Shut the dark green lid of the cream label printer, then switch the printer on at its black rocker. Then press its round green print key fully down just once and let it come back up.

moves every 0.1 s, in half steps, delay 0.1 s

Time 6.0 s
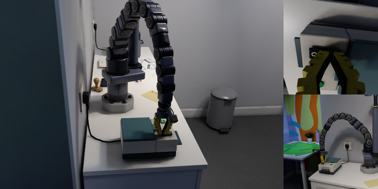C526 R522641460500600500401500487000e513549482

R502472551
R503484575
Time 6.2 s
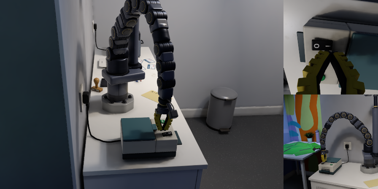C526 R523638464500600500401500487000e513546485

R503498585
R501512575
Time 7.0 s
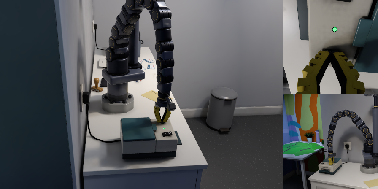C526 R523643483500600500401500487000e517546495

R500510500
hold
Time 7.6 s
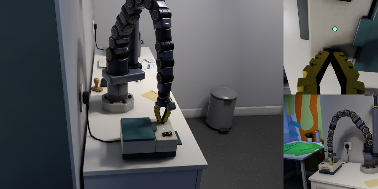C526 R524642483500600500401500487000e517546495

R500424500500500500540
R500412498500500500540
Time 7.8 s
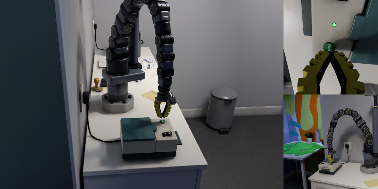C526 R523634483500600500401500487000e516541498

R500414500500500502540
R502430500500500500540
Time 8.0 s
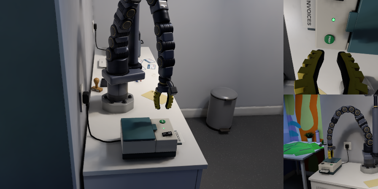C526 R523625483500600500401500487036e513534502

R502450500500500500540
R500472498500500500530
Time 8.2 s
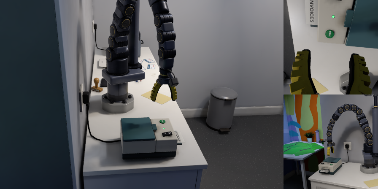C526 R523618483500600500401500487069e512528506

R500490498500500500500
R500500500
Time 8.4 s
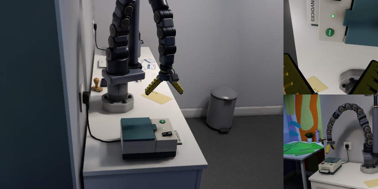C526 R523615482500600499401500487088e511526508

hold
hold
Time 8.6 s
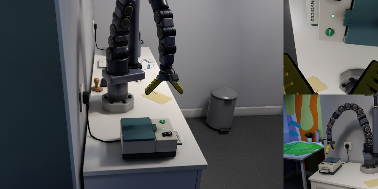C526 R523615482500600500401500487088e511526508

hold
hold
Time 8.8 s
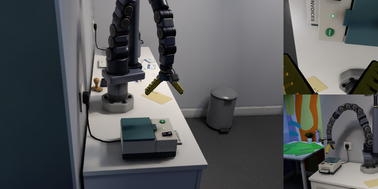C526 R524616483500600500401500487088e511526508

hold
hold
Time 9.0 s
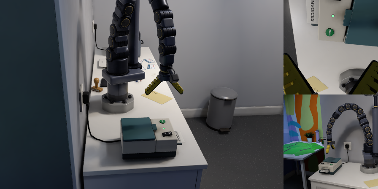C526 R524616483500600500401500487088e511526508

hold
hold
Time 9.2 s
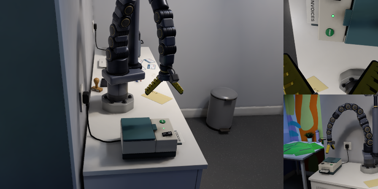C526 R523616483500600500401500487088e511526508

hold
hold
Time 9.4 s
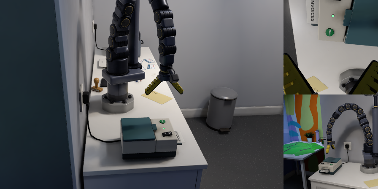C526 R523616483500600500401500487088e511526508

done
